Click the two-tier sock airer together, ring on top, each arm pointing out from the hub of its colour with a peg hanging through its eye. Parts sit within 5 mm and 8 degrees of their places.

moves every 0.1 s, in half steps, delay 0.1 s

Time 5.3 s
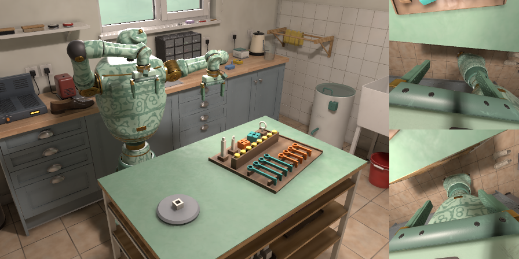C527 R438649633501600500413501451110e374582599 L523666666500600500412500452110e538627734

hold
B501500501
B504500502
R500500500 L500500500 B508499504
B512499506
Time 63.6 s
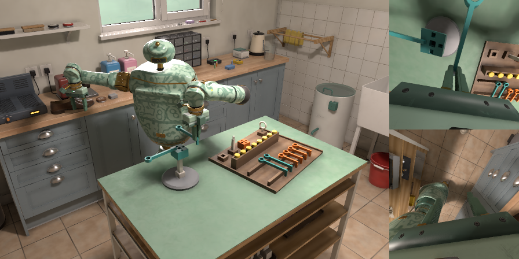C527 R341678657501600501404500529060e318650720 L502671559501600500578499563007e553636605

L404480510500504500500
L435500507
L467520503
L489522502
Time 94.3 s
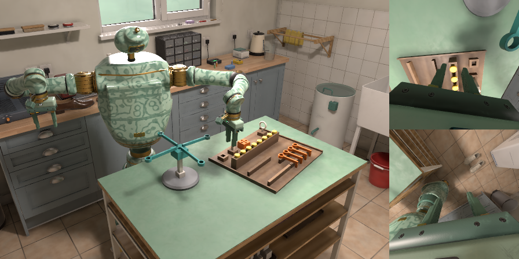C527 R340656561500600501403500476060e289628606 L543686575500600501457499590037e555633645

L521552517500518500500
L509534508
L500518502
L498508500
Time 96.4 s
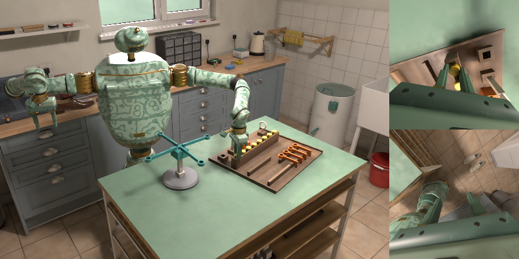C527 R340656561500600501403500476060e289628606 L551705580501600500473501596025e556639651

L500448502
L498434500
L496422499
L491418496
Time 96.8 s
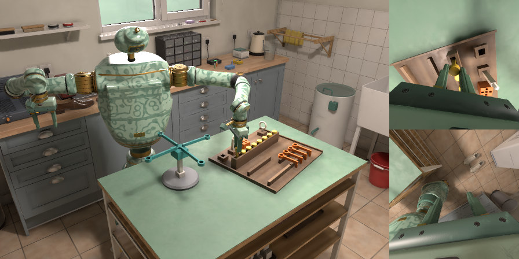C527 R340656561500600501403500476060e289628606 L550694580501600499473501596025e556636652

L464410484502502500500e496466472
L435406470502504500500
L411416459502504500500
L396434452502504500500
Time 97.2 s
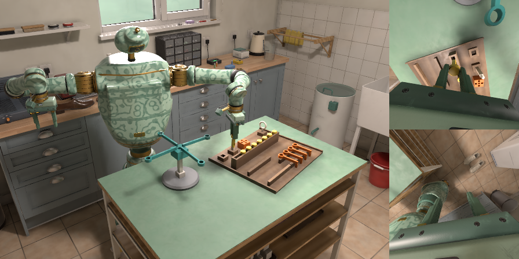C527 R341656561500600501403500476060e289628606 L543675577501600499474501597025e555629647

L388450448500506502500
L384460447500506502500
L380468446500506502500
L379474444
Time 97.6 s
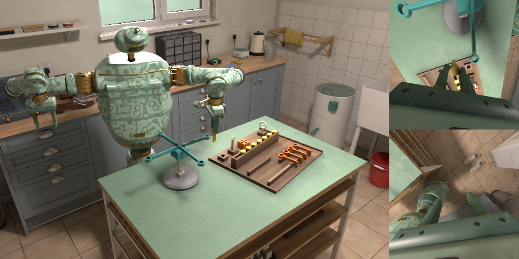C527 R340656561500600501403500476060e289628606 L519663565501600500478500598025e548621629

L379474444500504500500
L380474446500506500500
L380474446498506502500
L381476444498506502500
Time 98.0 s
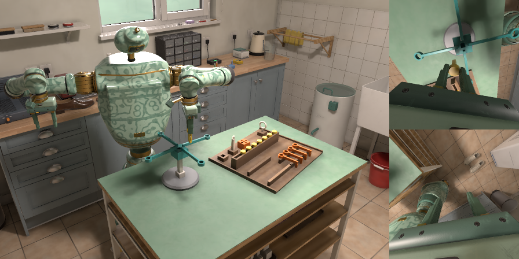C527 R340656561500600501403500476060e289628606 L492657553501600501482499598025e533614610

L381476444498506502500
L382480447498506502500
L390492448498506502500
L405510456
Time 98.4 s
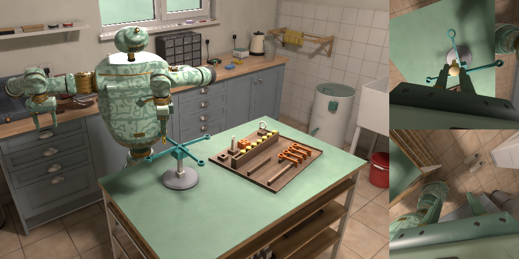C527 R340656561500600501403500476060e289628606 L466652540501600501486499599025e509610595

L437530470498502502500
L470540486
L493532494
L500518498
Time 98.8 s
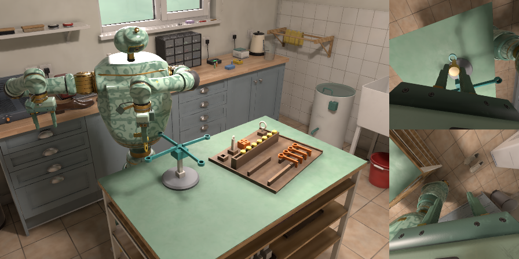C527 R340656561500600501403500476060e289628606 L451657533500600500488500599025e494614590

L500510500
L502506502
hold
L502502500
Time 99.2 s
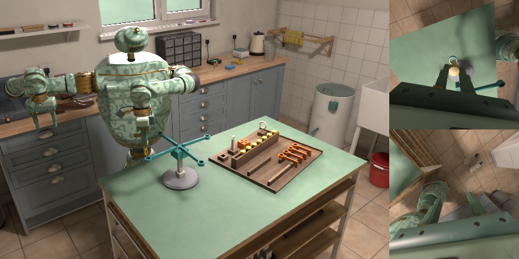C527 R340656561500600501403500476060e289628606 L451660533500600500488500599025e495616589

L500500500
hold
hold
hold
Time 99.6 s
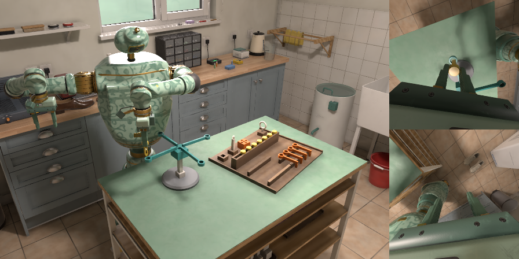C527 R340656561500600501403500476060e289628606 L451661533500600500488500599025e495616589

hold
L506502499
L511506498500500498500
L508508500
L504508501
L502514502
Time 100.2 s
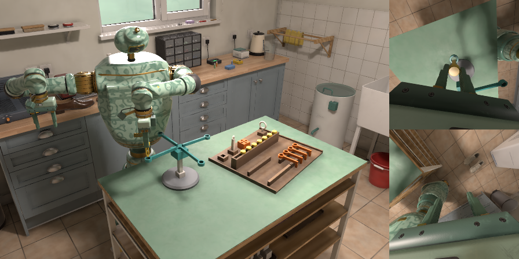C527 R340656561500600501403500476060e289628606 L453662533501600500488500599025e496616589

L500520502
L500532500
L500542500
L500542502
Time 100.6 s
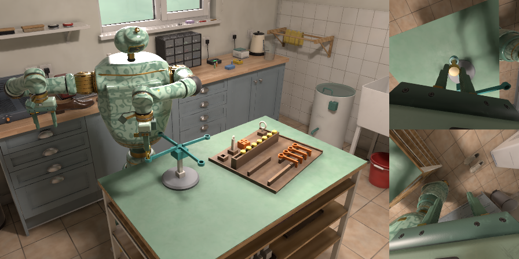C527 R340656561500600501403500476060e289628606 L453667533501600500488500599025e497619589

L500538502
L500526500
L500516500
hold
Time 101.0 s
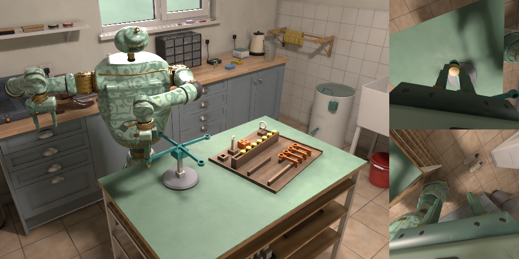C527 R340656561500600501403500476060e289628606 L453675533501600500488500599025e497624588

hold
hold
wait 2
L502500502
hold
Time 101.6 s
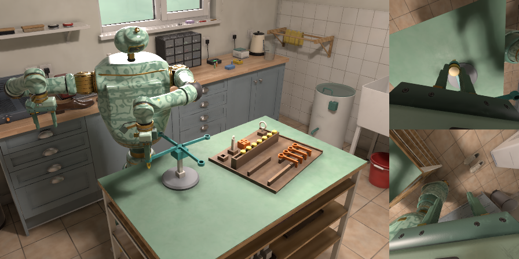C527 R340656561500600501403500476060e289628606 L453676532501600500488500599025e497625588

hold
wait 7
L502502500
hold
L500500500500500500512
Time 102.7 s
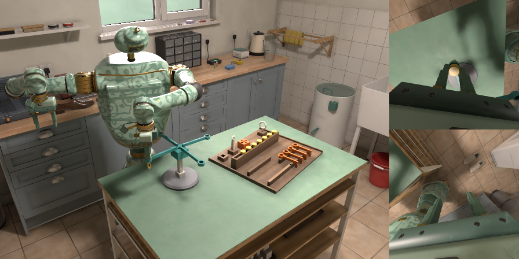C527 R340656561500600501403500476060e289628606 L453677533501600500488500599025e498625588

hold
hold
hold
L502496502
L502482502
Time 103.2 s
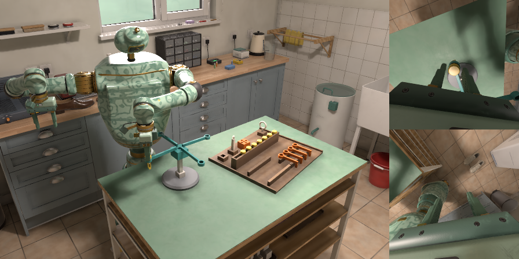C527 R340656561500600501403500476060e289628606 L453677533501600500488500599037e498625588

L505468505
L525460516500498500500
L553462530500494500500
L587476545500490500500
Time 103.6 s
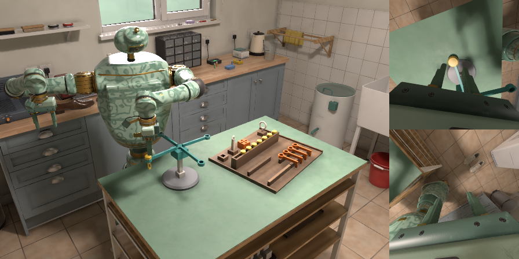C527 R340656561500600501403500476060e289628606 L457670535501600500487500599037e501622589

L611492556500488500500
L620502562500486500500
L623504565502486500500
L621504566502486500500
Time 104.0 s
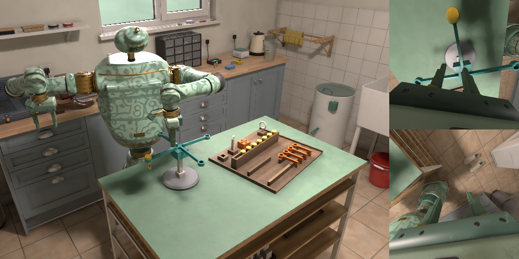C527 R340656561500600501403500476060e289628606 L481668547501600499477501597037e523620601

L621504566502486498500
L621506564502486498500
L621506564502486500500
L623506565502486500500
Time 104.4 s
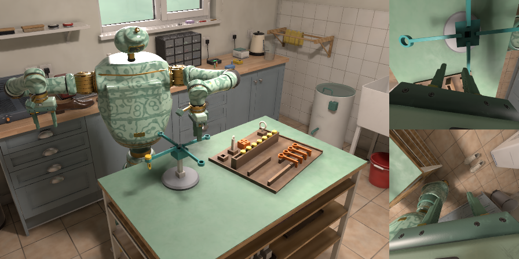C527 R340656561500600501403500476060e289628606 L507669561500600499467501594037e542622620

L621510564502486498500
L619518564502486498500
L619526564500486498500
L616538561500486500500
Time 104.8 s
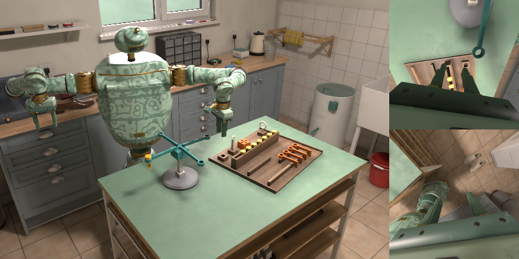C527 R340656561500600501403500476060e289628606 L533673575500600499457501590037e553626641

L608552558502486500500
L592574548502490498500
L568588537500492498500
L541582521
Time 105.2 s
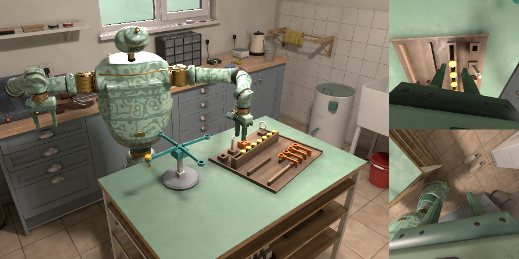C527 R340656561500600501403500476060e289628606 L553684586500600500450500587037e557631657

L516564510498498498500
L502540502
L500520500
L500510500
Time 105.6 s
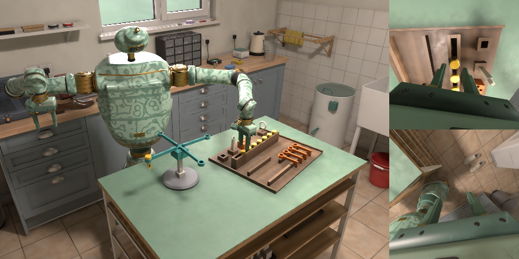C527 R340656561500600501403500476060e289628606 L559699589501600500448500585037e557635660

L500506500
hold
L498500500
hold
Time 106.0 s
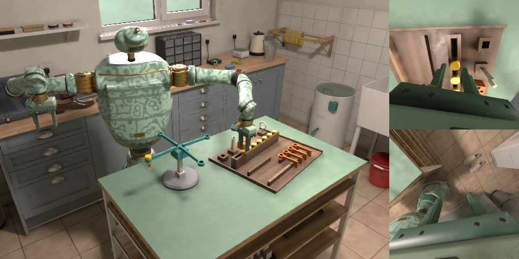C527 R340656561500600501403500476060e289628606 L559700589501600500448501585037e557635660

hold
hold
L498508502
L498516502
L498522500502500500500
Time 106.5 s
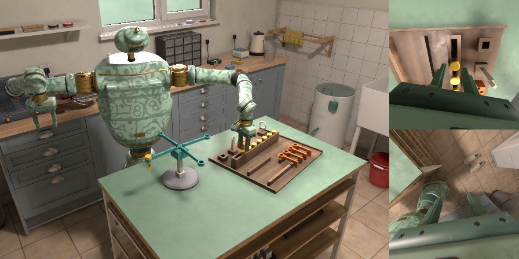C527 R340656561500600501403500476060e289628606 L559701589501600500448501585037e557635660

L498524500
L498516500
L500506502500500500463
L500500502
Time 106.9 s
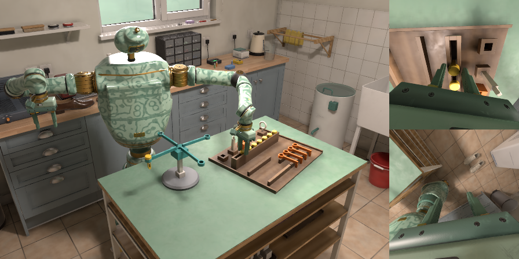C527 R340656561500600501403500476060e289628606 L558705588501600501448500585037e557636659

hold
hold
L500496500
L500484500
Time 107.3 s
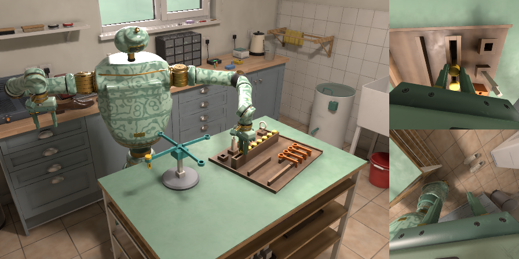C527 R340656561500600501403500476060e289628606 L558705589501600501448500585025e557636659

L500466502
L500446502
L498432502
L491428502
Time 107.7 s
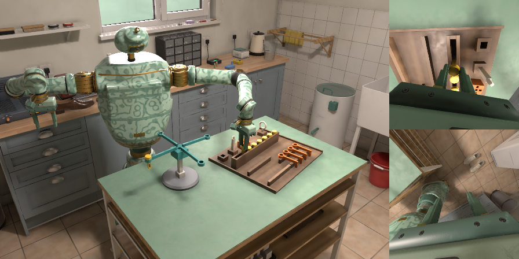C527 R340656561500600501403500476060e289628606 L558696589501600500448500585025e557635660

L480428506
L445436517500502502500
L406446527500506502500
L383454531502506500500e502482500
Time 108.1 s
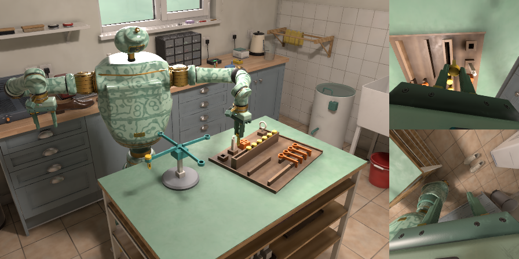C527 R341656561500600501403500476060e289628606 L549681591500600499449501586025e557632662

L374460527502506500500
L371462520502506502500
L370462514504506503500
L370460507502508502500
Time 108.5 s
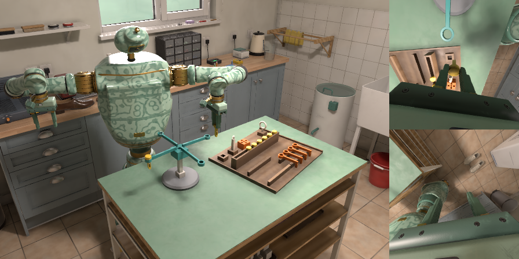C527 R340656561500600501403500476060e289628606 L525673596501600499452501588025e557628660

L367460501502508502500
L369462493502506502500
L368462487502506502500
L367462480500506502500
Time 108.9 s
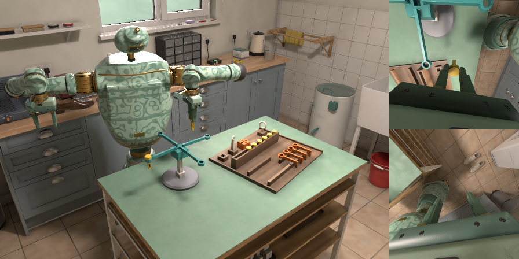C527 R340656561500600501403500476060e289628606 L494664595501600500457501590025e552620640

L372462477500506502500
L383468475500506502500
L401478475500504502500
L432500482
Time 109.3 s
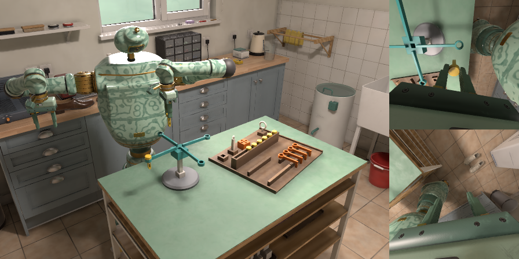C527 R340656561500600501403500476060e289628606 L468656590502600500461501592025e536608616

L463522490500502502500
L485524495
L496516499500500502500
L500510502
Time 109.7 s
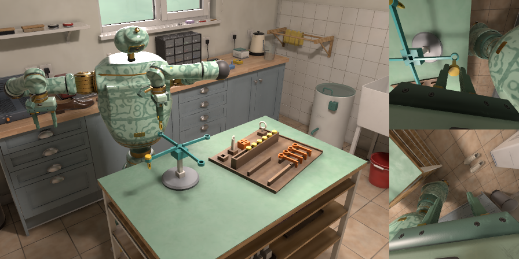C527 R340656561500600501403500476060e289628606 L461659587501600500462501593025e528608609

L500506500
hold
L500502500
hold
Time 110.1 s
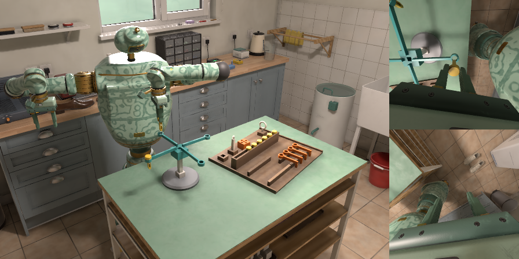C527 R340656561500600501403500476060e289628606 L460661587501600500462500593025e529609608

hold
hold
L498504502
L495510503
L496516501
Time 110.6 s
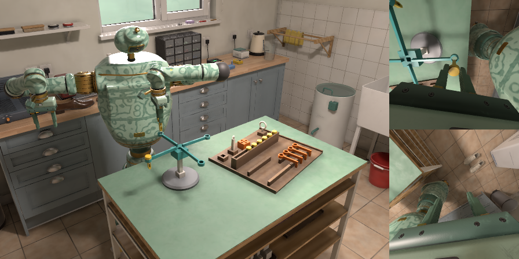C527 R340656561500600501403500476060e289628606 L460662587501600500462500593025e529609608

L498522500
L500532502
L500542502
L500544500
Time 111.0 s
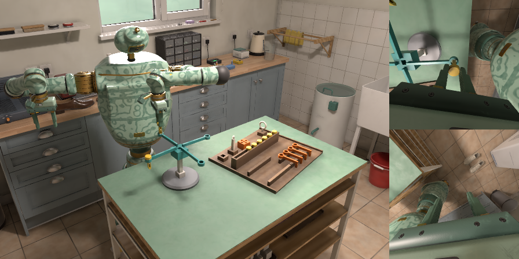C527 R340656561500600501403500476060e289628606 L460667587501600500462500593025e528613607

L500538500
L500526500
L502516502
hold
